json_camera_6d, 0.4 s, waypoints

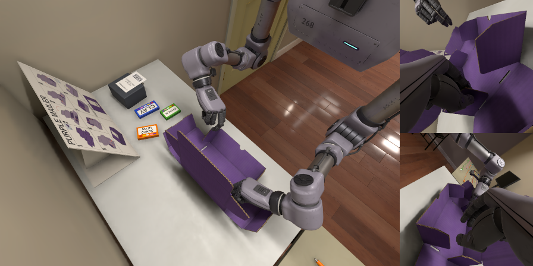R 44 -32 736, -11 78 61, 66 52 -54, 23, tips 15 28 124, 22 65 125, 5 65 125, -11 40 66, -27 38 60. L 127 217 689, -49 54 69, 57 79 -22, 0, tips 15 -40 124, 21 -54 125, 5 -53 125, -12 -43 55, -28 -40 51. Base. Camera 746, 4 -52 -85
{"right": {"position": [0.044, -0.032, 0.736], "rotation": [0.744, -0.341, 0.575, 0.659, 0.520, -0.544], "gripper": 0.023, "thumb": [0.015, 0.028, 0.124], "index": [0.022, 0.065, 0.125], "middle": [0.005, 0.065, 0.125], "ring": [-0.011, 0.040, 0.066], "little": [-0.027, 0.038, 0.060]}, "left": {"position": [0.127, 0.217, 0.689], "rotation": [0.663, -0.283, 0.693, 0.568, 0.793, -0.219], "gripper": 0.000, "thumb": [0.015, -0.040, 0.124], "index": [0.021, -0.054, 0.125], "middle": [0.005, -0.053, 0.125], "ring": [-0.012, -0.043, 0.055], "little": [-0.028, -0.040, 0.051]}, "base": [0.000, 0.000, 0.000]}

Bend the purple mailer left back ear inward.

{"right": {"position": [0.040, -0.008, 0.778], "rotation": [0.739, -0.348, 0.577, 0.665, 0.515, -0.541], "gripper": 0.019, "thumb": [0.015, 0.031, 0.124], "index": [0.022, 0.064, 0.125], "middle": [0.005, 0.064, 0.125], "ring": [-0.011, 0.039, 0.066], "little": [-0.027, 0.037, 0.059]}, "left": {"position": [0.127, 0.218, 0.691], "rotation": [0.665, -0.289, 0.689, 0.570, 0.792, -0.218], "gripper": 0.000, "thumb": [0.018, -0.051, 0.120], "index": [0.021, -0.048, 0.123], "middle": [0.005, -0.047, 0.122], "ring": [-0.012, -0.043, 0.055], "little": [-0.027, -0.040, 0.051]}, "base": [0.000, 0.000, 0.000]}
